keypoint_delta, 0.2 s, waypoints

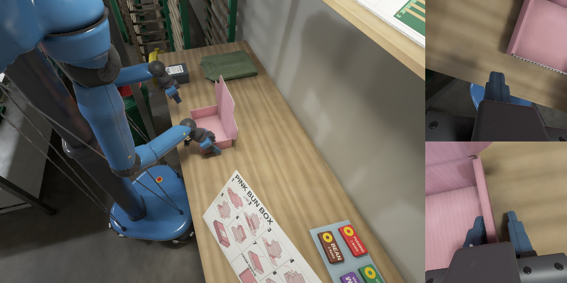R 10 939 650, 57 82 6, 22 -8 -97, 35. L -188 825 874, 28 95 13, 41 0 -91, 0. Base. Camera 970, -1 81 59, 100 1 0

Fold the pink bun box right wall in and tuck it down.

R498497497502495506504497506 L499500500502500495498500503 B500500500
